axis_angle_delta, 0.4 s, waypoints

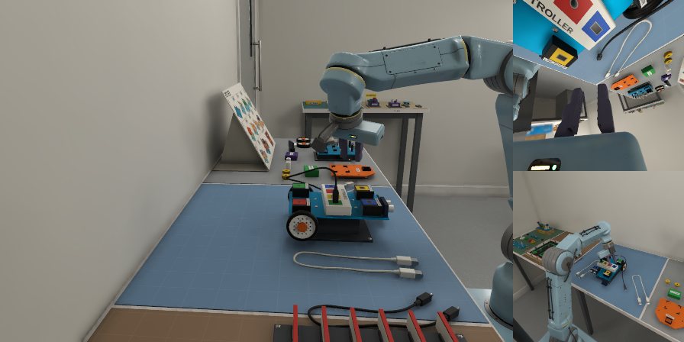R 486 -46 158, -12 -43 -90, 88 -47 11, 23. Base. Camera 610 837 376, 9 -95 -29, -100 -9 -1

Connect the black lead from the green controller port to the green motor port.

position: -2.2 -9.3 -8.7; rotation: 0.80 -0.31 -0.52 27.5
